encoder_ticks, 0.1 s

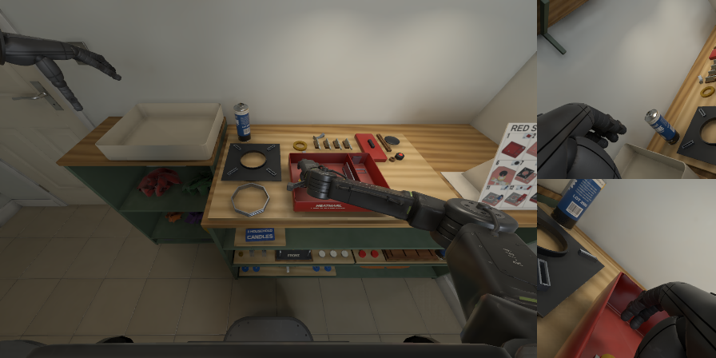R joints 62 41 -83 106 10 -65 81, 593 -124 67, 34 2 -94, 94 0 34, 61, tips 13 2 104, 20 76 105, 6 76 105, -8 34 55, -18 33 50. L joints 143 76 -117 94 118 -60 -15, 523 361 407, 26 -16 -95, -81 50 -31, 81, tips 13 10 103, 18 -89 104, 3 -90 105, -11 -90 102, -24 -88 86. Torso joints 744. Base. Head 0 48. Camera 133 1 562, 67 0 -74, 0 -100 0
2752,2517,1104,3256,2167,1307,2970,61,13,2,104,20,76,105,6,76,105,-8,34,55,-18,33,50,3674,2911,712,3112,3386,1366,1873,81,13,10,103,18,-89,104,3,-90,105,-11,-90,102,-24,-88,86,744,0,0,2048,2048,2593

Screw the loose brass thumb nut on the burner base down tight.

2779,2537,1086,3248,2234,1378,2893,45,13,12,104,20,64,105,6,65,105,-8,34,55,-18,33,49,3674,2911,712,3112,3386,1366,1873,81,13,10,103,18,-89,104,3,-90,105,-11,-90,102,-24,-88,86,744,0,0,2048,2047,2593
